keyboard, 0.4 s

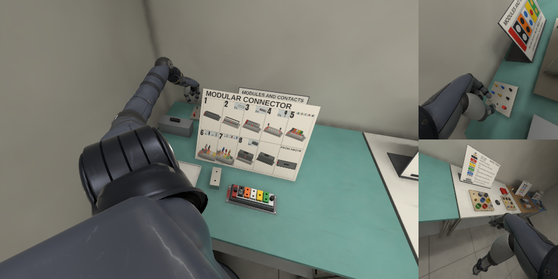R 495 310 -204, 0 100 0, 85 0 52, 96, tips 15 -12 123, 21 106 124, 4 106 125, -13 107 122, -28 104 102. L -79 532 724, 5 100 -5, -78 1 -62, 6, tips 15 -32 124, 15 -62 126, 7 -43 74, -10 -40 66, -21 -39 59. Base. Head 59 49. Camera 648, 0 75 66, 100 0 0

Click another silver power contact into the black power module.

L> d10 f41 w46 i1 q18 j3
